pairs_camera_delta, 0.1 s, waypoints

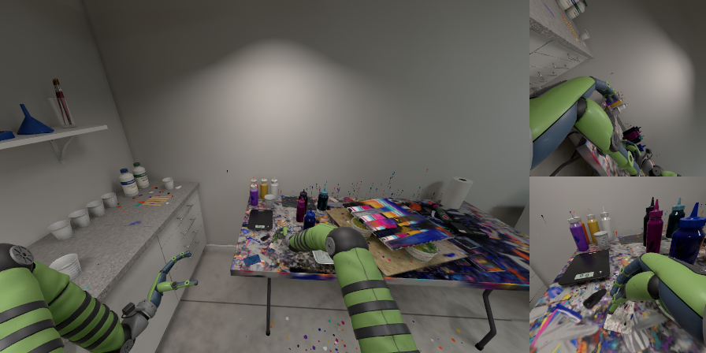R 57 369 1044, -54 54 65, 42 -49 76, 14, tips 15 26 147, 23 56 144, 6 56 144. L -284 350 677, 85 -31 42, 52 39 -76, 118, tips 15 27 141, 23 -110 144, 6 -110 144. Camera 807, 0 -91 -41

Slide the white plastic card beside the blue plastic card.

R: position x=+5 y=+7 z=+8 rotation rx=+0.3 ry=+0.0 rz=+0.2 grip=+1 thumb thumb_x=+0 thumb_y=+0 thumb_z=+0 index index_x=+0 index_y=+0 index_z=+0 middle middle_x=+0 middle_y=+0 middle_z=+0 | L: position x=+0 y=+0 z=+0 rotation rx=+0.1 ry=+0.0 rz=+0.0
